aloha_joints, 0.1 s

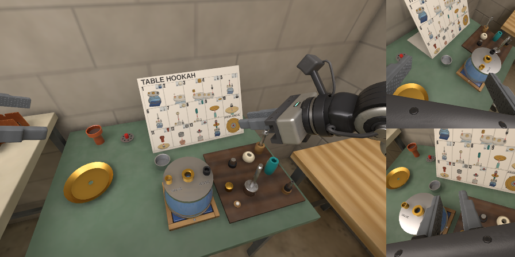R joints 28 51 -20 137 -118 68 11, 422 -127 305, 58 59 -56, 71 -70 1, 26. L joints 8 46 37 133 -86 97 -12, 361 290 366, 58 -58 -57, -71 -71 0, 110. Torso joints 410. Base. Head 0 43. Camera 123 0 559, 73 0 -68, 0 -100 0
[0.137, 0.799, 0.653, 2.313, -1.506, 1.691, -0.218, 1.00, 0.484, 0.889, -0.357, 2.390, -2.063, 1.190, 0.200, 0.23, 0.410, 0.000, 0.000, 0.000, -0.001, 0.752]

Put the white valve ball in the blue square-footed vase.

[0.138, 0.800, 0.653, 2.314, -1.505, 1.691, -0.216, 1.00, 0.294, 0.892, -0.396, 2.412, -2.215, 1.075, 0.181, 0.23, 0.410, 0.000, 0.000, 0.000, -0.003, 0.751]
